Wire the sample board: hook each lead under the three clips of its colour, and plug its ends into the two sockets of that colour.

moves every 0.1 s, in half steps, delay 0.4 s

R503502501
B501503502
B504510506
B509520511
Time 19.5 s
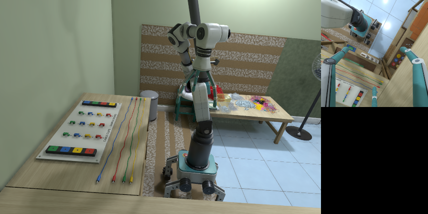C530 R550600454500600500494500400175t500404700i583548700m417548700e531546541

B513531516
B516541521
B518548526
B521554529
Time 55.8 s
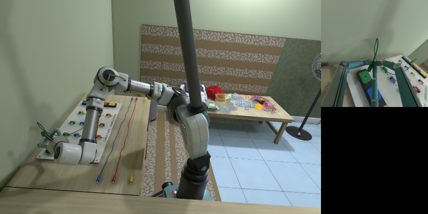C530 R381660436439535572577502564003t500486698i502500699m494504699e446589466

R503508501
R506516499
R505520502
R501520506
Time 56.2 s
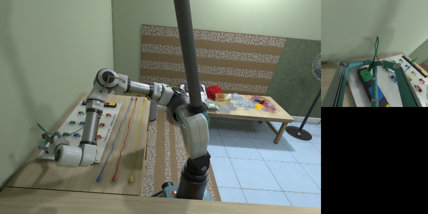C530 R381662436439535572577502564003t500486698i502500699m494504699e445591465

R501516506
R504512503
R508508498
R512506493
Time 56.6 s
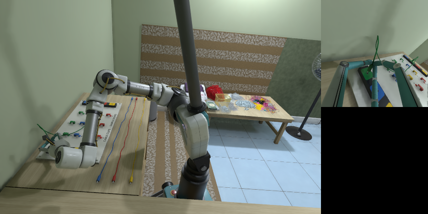C530 R382664436439535572577502564003t500486698i502500699m494504699e445593465

R514508493
R516510492
R513514495
R511516499
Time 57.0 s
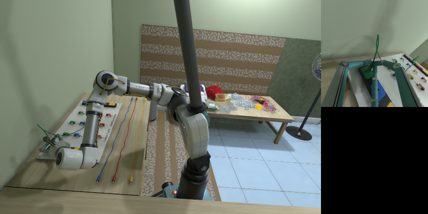C530 R382665436439534572577502564003t500486698i502500699m495504699e445594465

hold
hold
hold
hold
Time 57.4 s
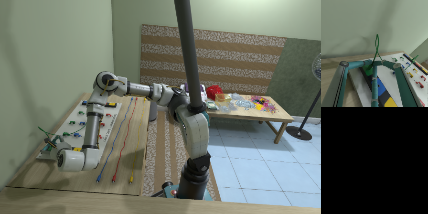C530 R384666434439534572577502564003t500485698i502500699m495504699e445594463

R504514507m511492495
R504516507
R504516507
R504518507
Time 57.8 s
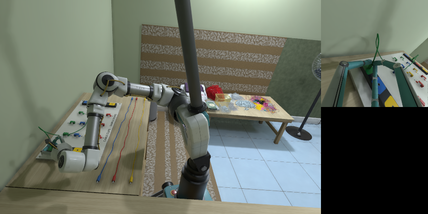C530 R384666434439534572577503564003t500485699i503499699m497504698e445595463

R506520508
R506522508
hold
hold
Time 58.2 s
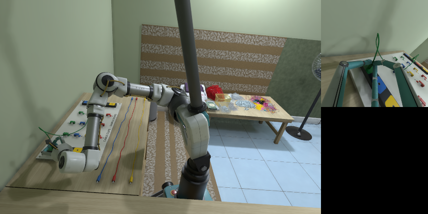C530 R384667434439534571577503564003t500485699i503499699m496504698e445595463

R500510504t500511497i487496495m510493496
R499500503t500508499i491498497m506495498
R499498503t500506499i495500498m502497498
R500498504t500503500i504504500m495501500
Rt500500501i510507501m491504501
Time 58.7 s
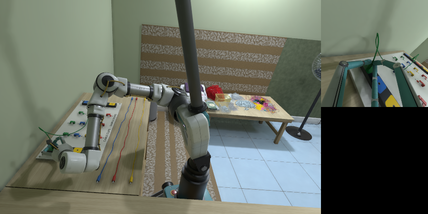C530 R385667434438533571577504564004t500484699i503499699m497503698e445596463

Ri511507501m492504501
Rm494503501
hold
hold
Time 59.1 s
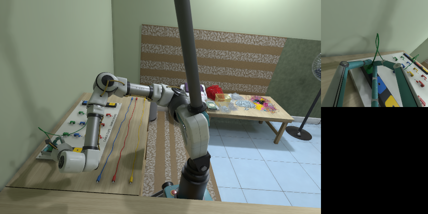C530 R384667434439534571577502564004t500485699i503501699m495504698e445595463

R505500502t500501499m496501501e507502476
R518490486m496502501e523482454
R532472467m496502501e533470439
R544434454m496501501e542452439
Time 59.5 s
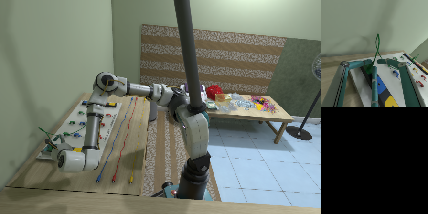C530 R384667434439535571577502564017t500484700i514508700m489507699e445595463

R544398454498502501500i499499500m500499500e555428446
R535368468496506502500t500504499i494496498m507496498e558414460
R528358485490512503500t500501500i499499500m503499499e563408473
R523386513477526503500t500503499i495498498m506497498e552422491
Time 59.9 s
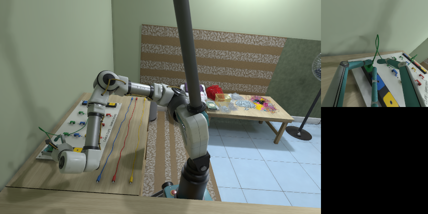C530 R387664431439535572577502564019t500485699i514508700m485509700e447592460

R518424538463542506500t500498501i502502501m498501501e527450508
R515460558452554507500e505472531
R513484568446560508500e491484543
R513494572444562509500
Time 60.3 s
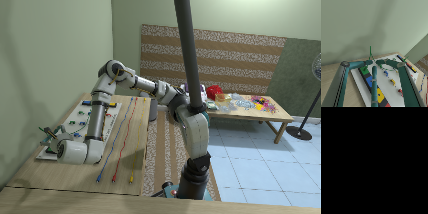C530 R393644426442536573579504561013t500487699i511506699m489506699e455577456

R514498574444562509500
R515498576444562509500
R513500577444562509500
R513500577446562508500e495486598
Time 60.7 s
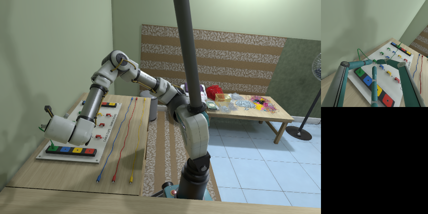C530 R396638434461554575592521533016t500485700i512507700m488507700e458568462

R514500578446562508500e503484607
R516500577446562508500e504494622
R520502580444562509500e505504638
R519508583444562509500e515510648
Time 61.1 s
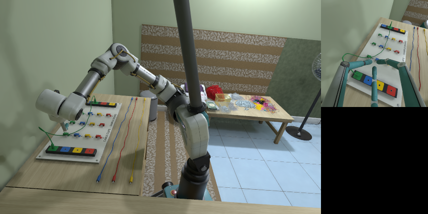C530 R400639445482575564595530492016t500485700i512507700m488507700e456565479

R522516588444562509500e523522658
R525536598446560508500e525556679
R528554605447558508500e530584688
R528566600454550506500
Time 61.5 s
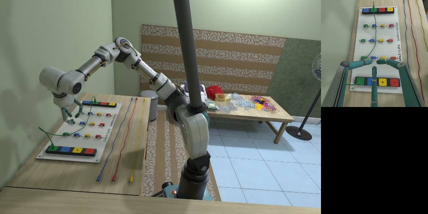C530 R403640456496591542584526452016t500485700i512507700m488507700e457563502

R527562585462540504500e539586638
R519544553477526503500e524558580
R511524528e510532536
hold
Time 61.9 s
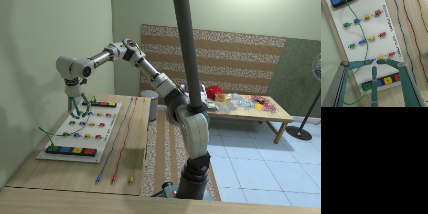C530 R407646470501599513561510421016t500485700i512507700m488507700e461570532

hold
hold
R501502502
R498510513504500500500t500499500i501500500m499501500
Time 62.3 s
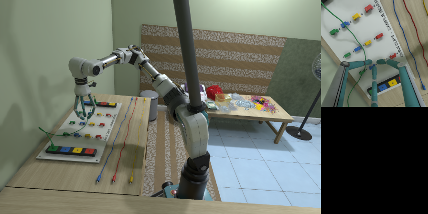C530 R410653477500600500549500413016t500485700i512507700m488507700e467582552

R489522531511500499500
R481538553518500500500
R471554574527500499500
R468562589531500499500e478508480
R466566595534500500500e476506476
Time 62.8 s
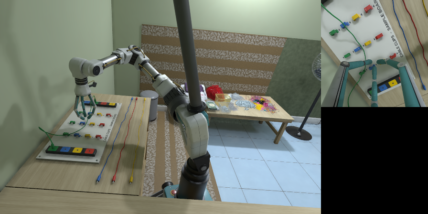C530 R410653478500600500549500413016t500485700i512507700m487507700e467582552

R471566586530500500500
R480562565523500501500
R488556542
R496550527e482530496
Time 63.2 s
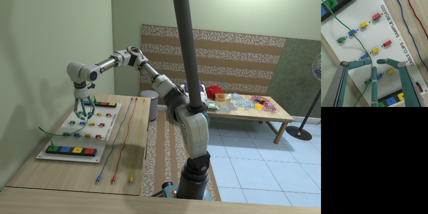C530 R406661488500599513549511413018t500484700i513507700m487508700e466585551

R499538516t500505500i496497500m505497500e486536503
hold
R501512506t500505500i495497500m505498500
Rt500505500i495498500m504498500
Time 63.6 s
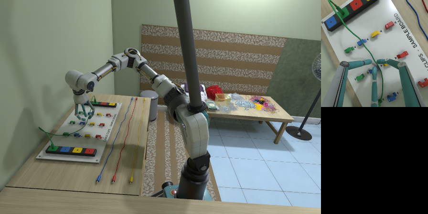C530 R401670501501596527549523416018t500484700i513507700m487508700e463587551

Rt500505500i495498500m504498500
Rt500506500i494497500m505497500
Rt500507499i494496499m506497499
Rt500508499i493496499m507496499
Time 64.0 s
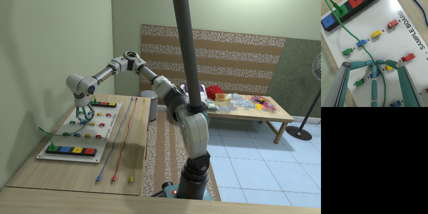C530 R401675503500596527549524416007t500489700i509505700m492504699e463592552

Rt500504498i496497498m504498498
Rt500508497i490494496m510495496
Rt500509496i489493495m511494495
Rt500509497i490494496m510495496
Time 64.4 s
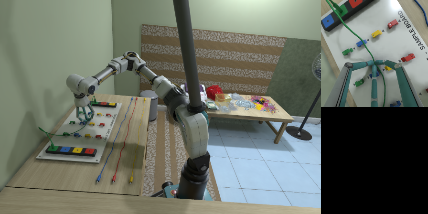C530 R401675503500596527549524416003t500493701i507504701m493504701e463592553

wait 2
R499480503498502501500
R494462506496506502500i490493496m511494496
R475460513490514507500i489493496
R456474519484524513500
R438490524480530517500t500509497
R430498526479534520500e504508507
R428498527477534521500m512494495e500508504
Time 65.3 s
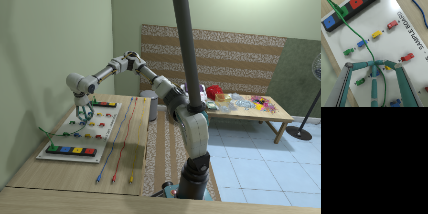C530 R401672503500596527548524415002t500494700i507504701m493504701e463592553

R430498526477534521500i488493495e503506505
R430500526475534522500
R430502526477534521500t500509497
R434506526477532521500t500510497i488492495m513493495
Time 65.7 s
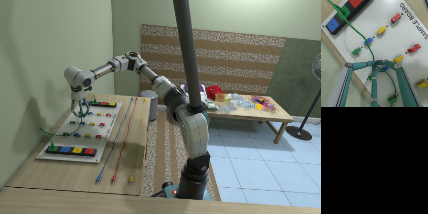C530 R392669505496598518533518407002t500494700i506504701m493503701e465593555

R442514524481530519500
R461530516486520512500i487492495
R482542509
R506538503496496497500t500510496
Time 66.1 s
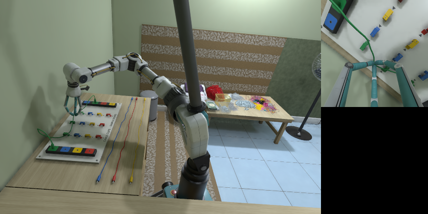C530 R380669508487599507513508401002t500494700i506504701m493503701e466595557

R526524502500484491500m514493494
R544510502501472486500i486492494e498492496
R555504500504464482500
R559502500505460479500i486491494m514492494
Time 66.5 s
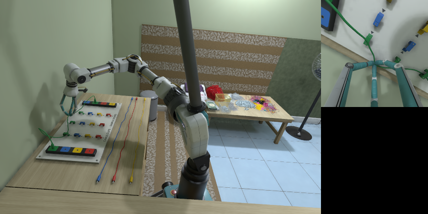C530 R372673510480598500499500400002t500495700i506504701m493503701e466599559

R561502499504458478500t500511496
R555502500503462480500
R546502501502468483500
R530502502t500506497i491494495m510495495
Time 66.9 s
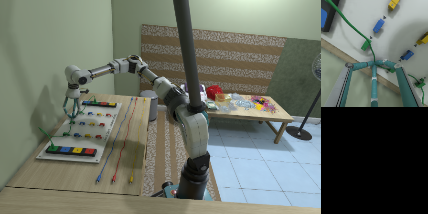C530 R377675510486599499512501401001t500495700i506504701m493504701e467599560

Rt500497498i499499497m501500497
Rt500492499i505503498m496504498
Rt500491500i506503500m494505500
Ri506503501m494505501
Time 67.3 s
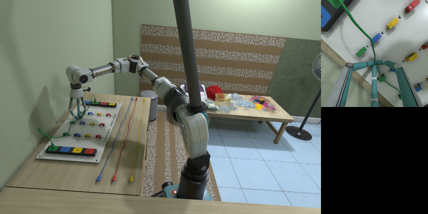C530 R387676510497600499533500405001t500495700i506504701m493503701e468599561

R499498503m495504501
R494482501t500495500i505503500m495503500
R488462502t500496500i503502500m497502500
R485436501e486468473
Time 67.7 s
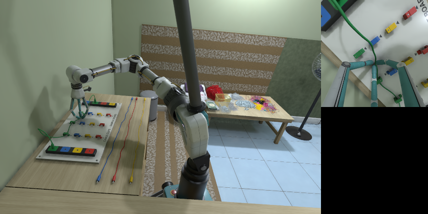C530 R389676510500600500536500407012t500487699i511507699m490505699e468599561

R488416502e488460473
R492400502500498500500e489456472
R503394501t500503500i497498500m503499500e494458476
R540416495500490500500t500502499i497498499m503498499e513470500
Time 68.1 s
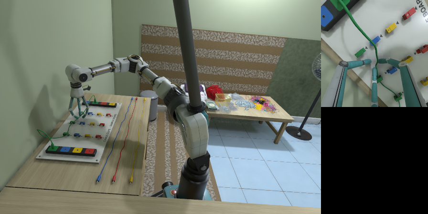C530 R388673510500600500536500407025t500481699i516509700m484509699e467598560

R581446486500482500500t500506498i491495497m508495497e534486525
R600474483500480500500t500499500i499500500m500499500e539498536
R596488485500480500500t500503500i496498499m503498499
R565496490t500499502i502501502m498501502
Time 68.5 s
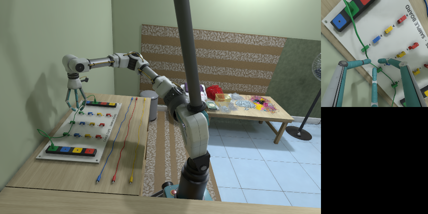C530 R386658510500600500537500407024t500482699i516509700m484509700e467592557

R536502495t500501500i499499500m501500500
R513502500t500504498i494496498m507496498
Rt500501500i501501500m500500501
hold
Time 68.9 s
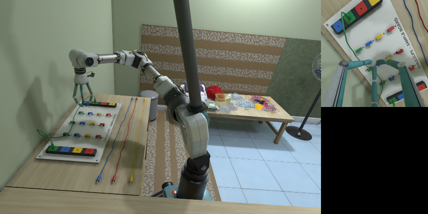C530 R399651507499600500546500411016t500484699i511507699m488507698e474592563

Ri505503502
Rm498501500
R498502505502500499500t500499500i502501500m498501500
R483506516509508500500
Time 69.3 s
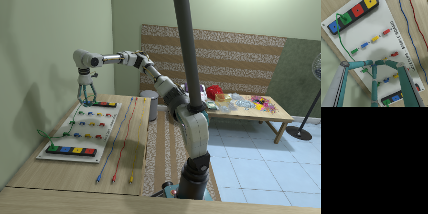C530 R404651506500600500548500412007t500488698i507504698m492504698e476593565

R464512530518518500500
R441520547530530500500
R424524561538538500500e438468426
R414528568544542502500
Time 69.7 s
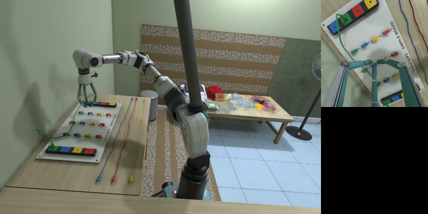C530 R403651507500600500548500412017t500485699i513508699m487507700e476593565

R414528568544542502500
R436534559535534502500
R461540546523522501500
R484542533
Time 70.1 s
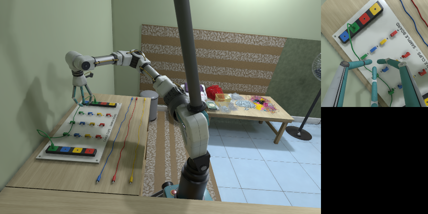C530 R394654515502599516533515407018t500485699i513508699m487507700e470590559

R495538525505504502500t500503500i498499500m503498500
R501528515t500505500i496498500m505497500
Rt500505500i496498500m505497500
Rt500505500i496498500m505497500
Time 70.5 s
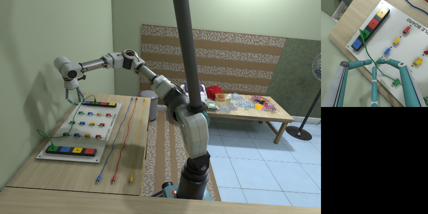C530 R384659525507594533517532407018t500485699i513508699m487507700e461589548

Rt500505500i496497500m505497500
R501502502t500505500m505497500
Rt500506500i496497500m506497500
Rt500506499i495496499m507497499
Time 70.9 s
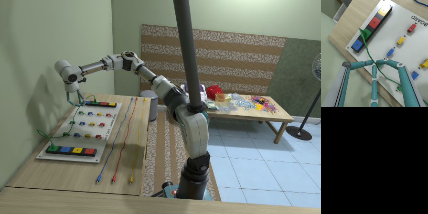C530 R384663527507594535516533407008t500490699i510506699m492505700e460591549

Rt500507499i494496499m507496498
Rt500508499i497498499m507496498
Rt500507497i492495496m510495495
Rt500512495i486490494m516491493
Rt500512495i485490494m516490493
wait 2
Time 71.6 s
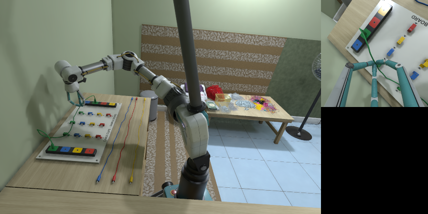C530 R384663527507594535516533407002t500495701i509506701m495503702e460591549

hold
R511506508494494501500
R521510514485488501500
R532514522476482501500e539512552
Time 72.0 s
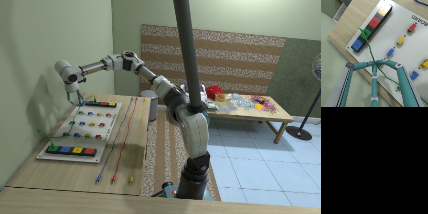C530 R384663527507594535516533407000t500496700i508506701m495503701e460591549

R539518527469478501500
R541520530464474501500
R541524530462472502500
R538528530465474503500
R535534527469476501500
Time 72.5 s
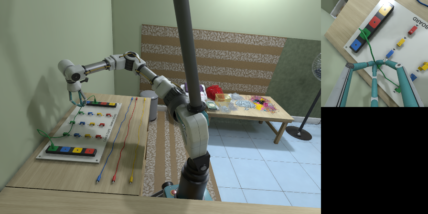C530 R386664528504596529520528406000t500496700i508506701m495503701e464593554

R522544520478484501500
R508550511487490500500
R487540505494494501500
R470524503497496504500
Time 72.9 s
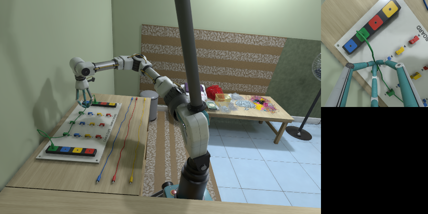C530 R392668531501599510534509406000t500496700i508506701m495503701e475599566

R456510503498496505500
R449504502499496507500e464484471
R445502502501496506500e465482469
R446502504501496506500e464484467
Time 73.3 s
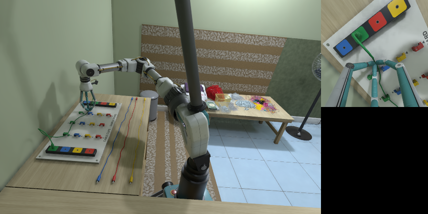C530 R394675532500600500541500409000t500496700i508506701m495503701e479604571

R447502503501496506500e464488467
R452502503501498506500t500511496e467488468
R465502503t500506497i490494496m510494495
Rt500497498i498498497m500500497
